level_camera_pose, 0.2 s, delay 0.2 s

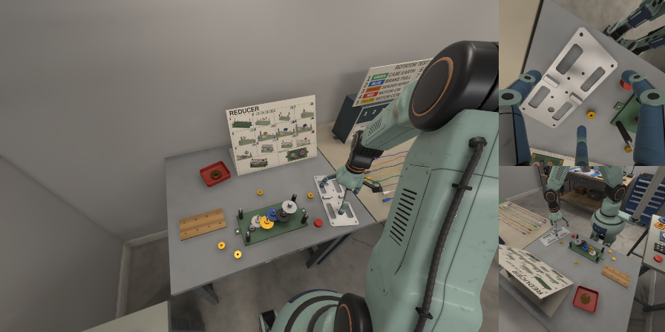R 349 634 397, 0 100 -9, -96 -2 -26, 132, tips 0 -74 147, 64 37 147, -64 37 147. Base. Camera 715, 0 76 65, 100 0 0
R587659349500600491404498474132t500500500i500500500m500500500 B500500500

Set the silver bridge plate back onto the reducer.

R591665350500600490414495450132t500501500
